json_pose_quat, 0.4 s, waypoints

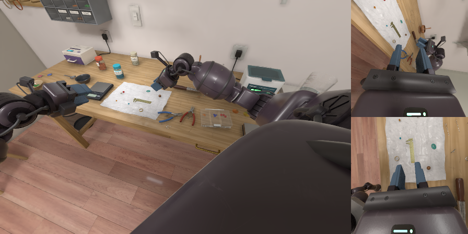R 681 -306 134, 60 43 -68, 60 -80 2, 26. L 691 -25 215, 42 -82 -39, -29 -53 80, 36. Camera 215 -49 502, 52 -41 -75, -62 -78 0
{"right": {"position": [0.681, -0.306, 0.134], "rotation": [0.118, -0.868, -0.293, -0.383], "gripper": 0.026}, "left": {"position": [0.691, -0.025, 0.215], "rotation": [0.484, 0.835, -0.019, 0.263], "gripper": 0.036}}

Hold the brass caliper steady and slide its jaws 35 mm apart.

{"right": {"position": [0.760, -0.252, 0.093], "rotation": [0.080, -0.912, -0.294, -0.274]}, "left": {"position": [0.707, -0.089, 0.193], "rotation": [0.437, 0.871, 0.162, 0.157]}}
